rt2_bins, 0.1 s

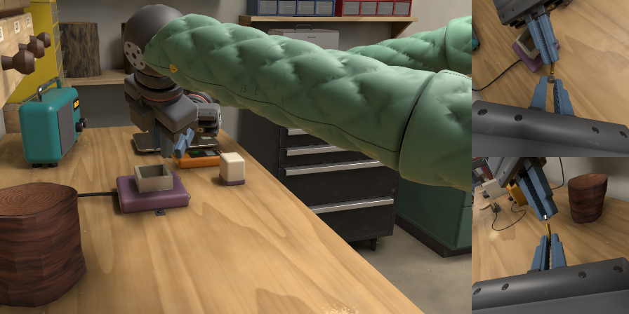R 865 -205 138, 45 83 -34, 88 -48 -3, 5. L 894 -158 162, -8 -55 -83, -52 73 -44, 13. Camera 1001 567 383, -29 -90 -31, -95 30 1

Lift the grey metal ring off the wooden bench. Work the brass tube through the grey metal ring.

0 128 129 128 128 128 128 254 128 128 128 128 128 128 255
